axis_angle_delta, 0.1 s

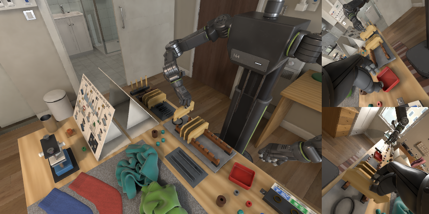R 404 -106 166, -1 2 -100, -1 100 2, 3, tips 13 30 104, 21 45 106, 5 46 106, -8 35 48, -18 34 43. L 375 329 160, 1 1 -100, -21 98 0, 24, tips 13 -21 104, 20 -58 106, 5 -57 105, -8 -34 55, -18 -32 50. Base. Camera 907 366 734, -45 -62 -65, -80 60 -2

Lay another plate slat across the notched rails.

right position: 0.1 7.1 1.5; rotation: 0.94 -0.34 0.00 1.1; gripper: 0.0; thumb: 0.2 1.6 -0.7; index: -0.3 -0.9 -0.4; middle: -0.1 -0.8 -0.4; ring: 0.0 0.1 -0.1; little: 0.0 0.0 0.0
left position: 0.0 0.0 0.0; rotation: -0.95 -0.32 -0.02 0.1; gripper: 2.4; thumb: 0.0 0.0 0.0; middle: 0.0 0.0 0.0; little: 0.0 0.0 0.0
base: 0.0 0.0 0.0
